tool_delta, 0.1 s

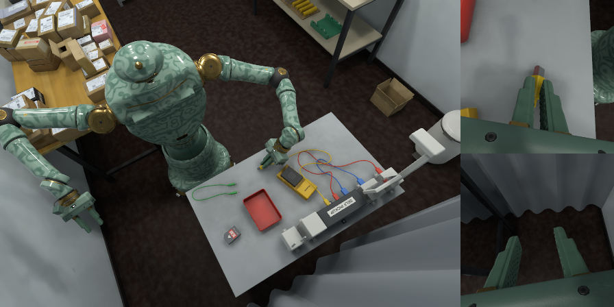R -622 925 171, 43 67 -61, -82 0 -58, 40. L 37 1073 455, -57 78 -27, -36 6 93, 8. Base. Camera 1104, -10 90 43, 99 11 0

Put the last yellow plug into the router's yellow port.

R500500501500500500500 L497498503509499507497 B500500500
